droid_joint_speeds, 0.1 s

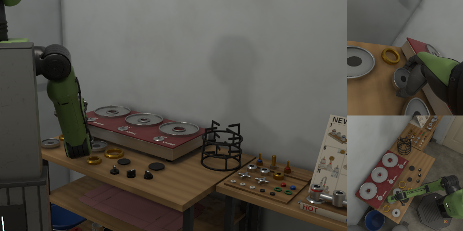R joints 10 10 102 -72 8, 545 -241 833, 5 -9 -99, 99 -14 6, 64, tips 15 7 125, 24 86 125, 6 86 125, -10 41 59. Torso joints 726. Base. Camera -1448 -229 1559, 93 -21 -30, -21 -98 2

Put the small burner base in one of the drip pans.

[0.30, 0.05, 0.31, -0.62, 0.06, 0.48, 0.000, 0.000, 0.000, 0.000, 0.000, 0.000, 0.000, 0.000, 0.000, 0.000, 0.000, 0.000, 0.000, 0.000, 0.000, 0.00]
